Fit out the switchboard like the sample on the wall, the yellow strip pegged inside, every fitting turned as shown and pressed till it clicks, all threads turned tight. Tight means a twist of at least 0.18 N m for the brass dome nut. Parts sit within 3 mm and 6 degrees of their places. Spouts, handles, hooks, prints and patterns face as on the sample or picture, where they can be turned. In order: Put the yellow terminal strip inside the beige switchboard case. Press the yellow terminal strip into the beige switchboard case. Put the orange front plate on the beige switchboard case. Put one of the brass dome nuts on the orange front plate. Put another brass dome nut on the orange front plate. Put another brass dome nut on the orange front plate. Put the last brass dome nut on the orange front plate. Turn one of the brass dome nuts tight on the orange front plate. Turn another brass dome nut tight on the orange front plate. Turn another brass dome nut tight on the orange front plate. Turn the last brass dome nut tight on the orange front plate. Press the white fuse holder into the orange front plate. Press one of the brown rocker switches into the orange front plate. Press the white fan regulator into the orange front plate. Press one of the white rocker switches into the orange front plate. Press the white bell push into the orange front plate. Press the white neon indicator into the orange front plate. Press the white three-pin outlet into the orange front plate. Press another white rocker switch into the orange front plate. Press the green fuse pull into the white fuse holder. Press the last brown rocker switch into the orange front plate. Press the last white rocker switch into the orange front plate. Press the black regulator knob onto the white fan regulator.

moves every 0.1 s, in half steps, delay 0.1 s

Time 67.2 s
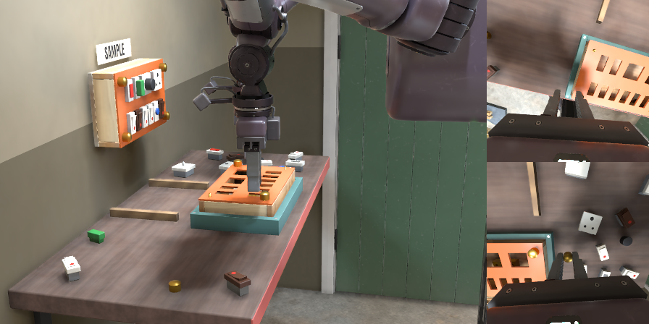C516 R502591581500600500509500600017e548489628 L501585503500600500505500600032e498490436

R523490473500404500500e494476484 L439500402500436500500
R524498476500404500500 L440500401500434500500
R525498474500404500500 L443502399498436501500
R525500474500402500500 L442514401498436501500e545518447
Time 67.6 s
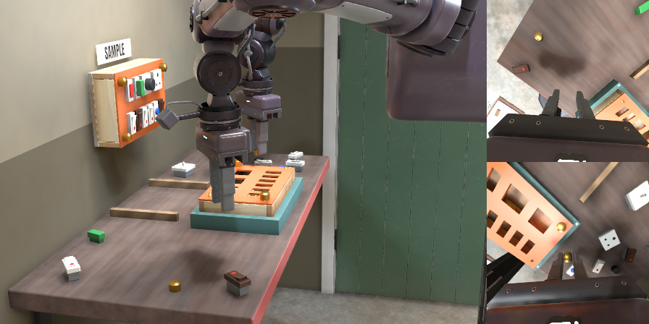C516 R507588575500600500439500580017e548482625 L488585481501600501457500590032e509495416

R524498476498402499500 L443528404499436502500
R524498476498404499500 L449542414499442502500
R524500476500404500500e490478476 L457550427498452499500
R523500478500404500500 L469540449498466501500
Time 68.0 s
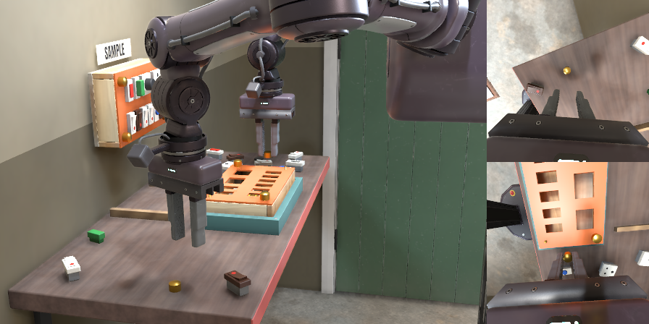C516 R512588569500600500401500517017e547479622 L476593461500600500421500562032e518500406

R524498476500404500500 L484522470499480502500
R526498476500404500500 L495508488499492502500
R525500478500404500500
R521500479498414499500e491480474
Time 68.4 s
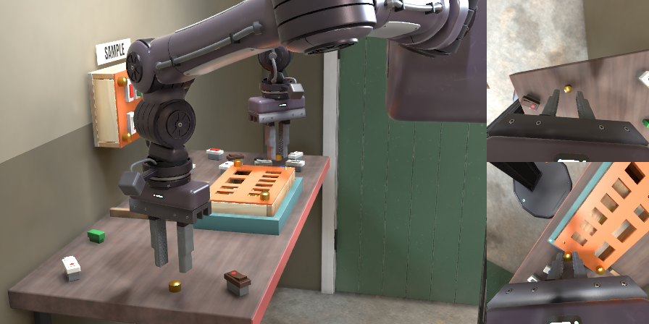C516 R517588563500600500416500446017e545474617 L472598455500600500414500550032e520503405

R518498482498428499500 L501498502500500500500
R514498488500448500500
R508500494500470500500
R505500497500486500500
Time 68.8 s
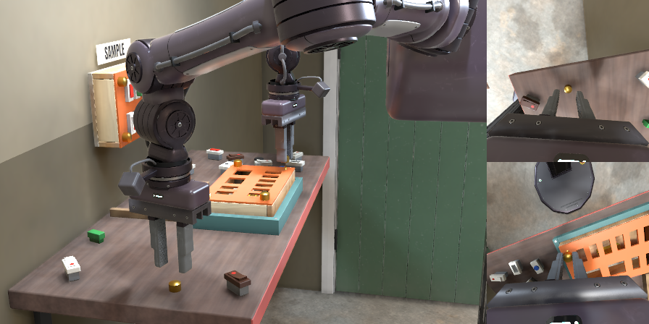C516 R520588560500600500451500413017e544471612 L472598455500600500414500550032e519502405

hold
hold
R501498502
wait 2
L503498503
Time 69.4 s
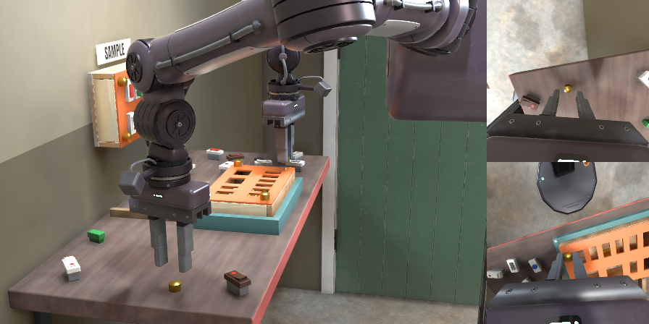C516 R520588559501600500454500411017e544470612 L472598455500600500414500550032e519502405

R503500503
hold
hold
hold
R504502501 L502504501
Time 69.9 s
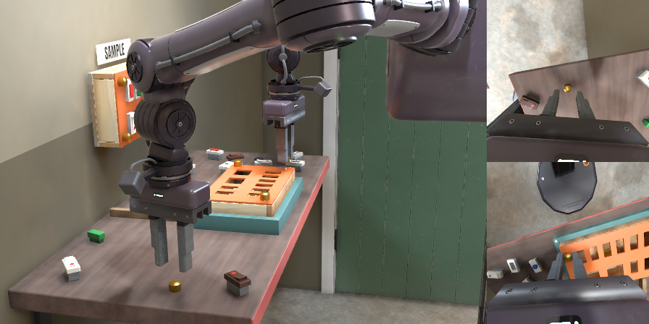C516 R520588560501600500454500411017e544470612 L472598455500600500414500550032e519502405

R504506501 L502514501
R502508501 L502526501
R501510502 L501534502
R501510502 L502530501
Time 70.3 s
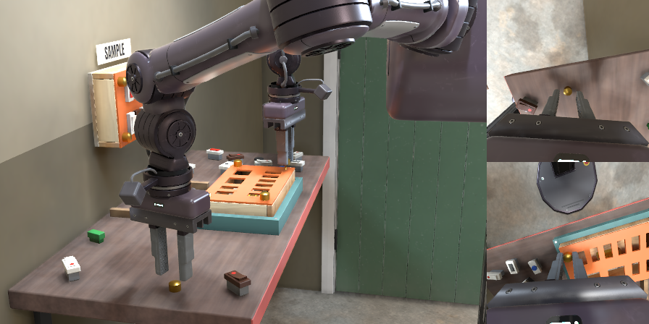C516 R520590560501600500454500411017e543471612 L472602455500600500414500550032e518503406

R502508501 L504520501500500500482
R504506501
R504504501
R502502501
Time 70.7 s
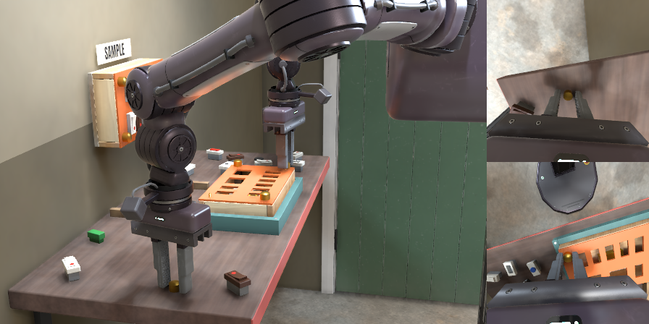C516 R520592560500600500454500411017e542472611 L472606455500600500414500550021e517505406

L502498501
hold
L502498501500500500496
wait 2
L504486514499490502500
L505470531499476502500
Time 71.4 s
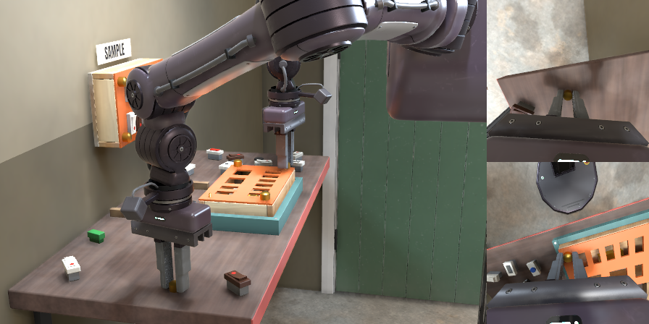C516 R520592560501600500454500411017e542473611 L472606455500600500414500551017e517505406

L511448555500458500500
L514432577501440498500
L516434599501424498500
L520446613500412500500
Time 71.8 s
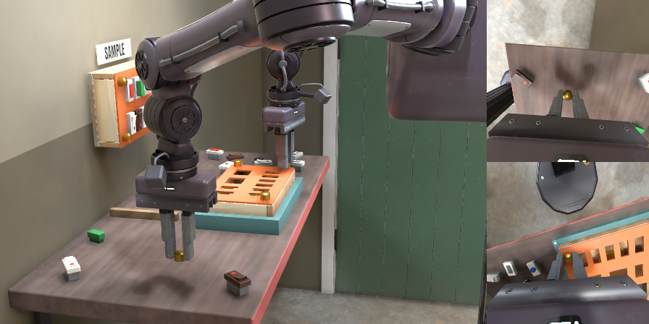C516 R520592560501600500454500411017e542473611 L473596466500600500402500522017e514502410

L521468619500408500500e437474584
L521488619501408498500e441466593
L521496617501406498500e447470599
L520498615502408501500e456486598
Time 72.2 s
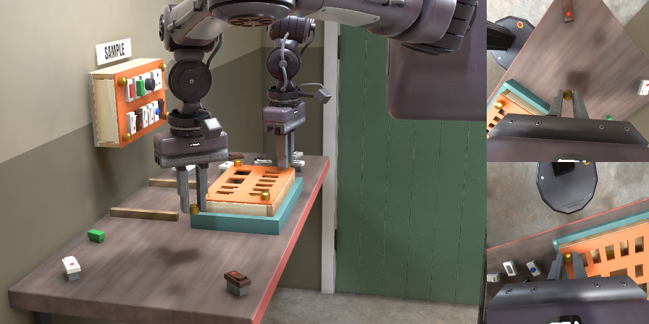C516 R520592560501600500454500411017e542472611 L477588492500600500410500456017e501496427

L519498604502418501500e468484593
L516500586502430501500e476494579
L511498560502450501500e485502556
L508498536500470500500
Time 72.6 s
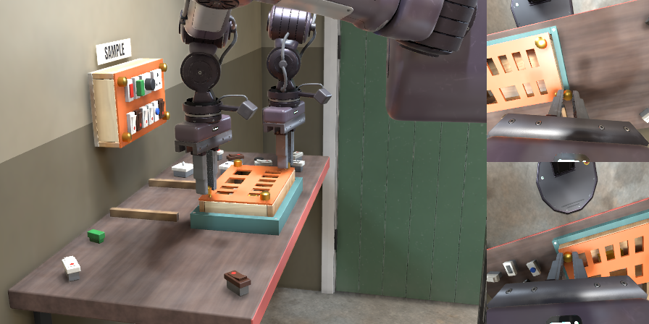C516 R520592560501600500454500411017e542473611 L481588514500600500453500412017e494493447

L504498516500486500500
hold
hold
hold
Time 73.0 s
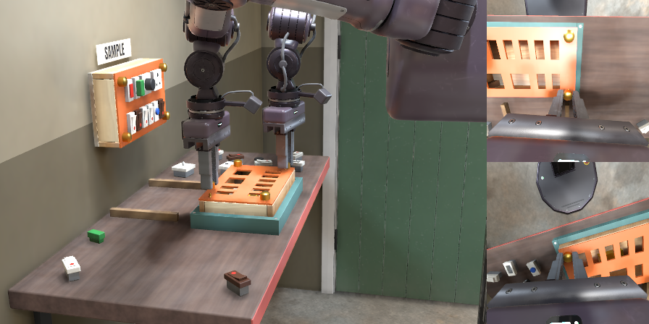C516 R520592560501600500454500411017e542473611 L482588519500600500466500406017e492493451

hold
L501500498
hold
hold
hold
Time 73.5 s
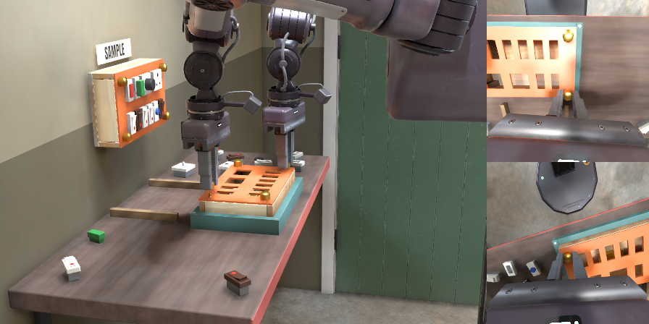C516 R520592560501600500454500411017e542473611 L482589519500600500466500406017e493493451

L502502501
L502506501
L502508501
L502510501
L501510498
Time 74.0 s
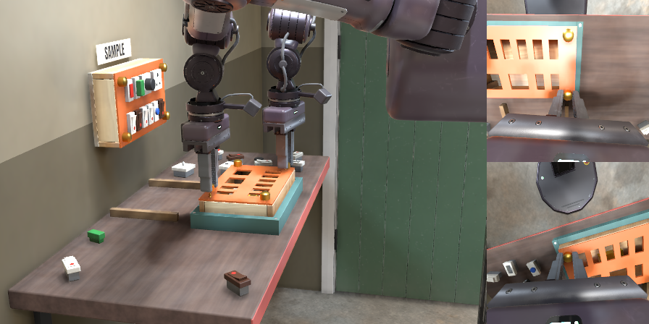C516 R520592560501600500454500411017e542473611 L482590519500600500466500406017e492494451

L501508498
L502506501
L502504501
hold
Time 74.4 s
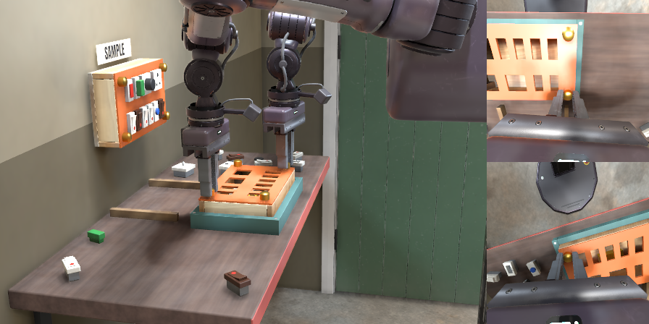C516 R520592560501600500454500411017e542473611 L482592519500600500466500406017e492495452

hold
R504502501500530500500 L502502501500530500500
R503500503500564500500 L502502501500566500500
R503502503500590500500 L502502501500592500500e503478511
R502502501502606501500 L502502501500606500500
